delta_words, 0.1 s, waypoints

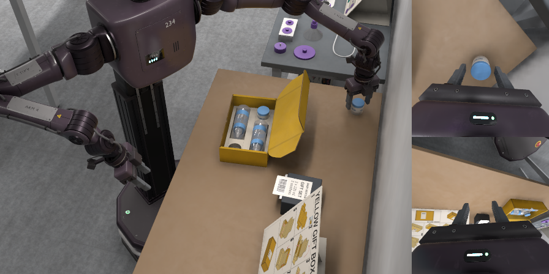R -252 1259 971, 48 88 6, -9 -2 100, 53. L 482 1411 1404, 0 100 0, 95 0 31, 67. Base. Camera 1456, -4 74 67, 100 6 0

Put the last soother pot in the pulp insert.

R left 1 tipaway 0 L right 0 tipaway 0 close 30 B500500499
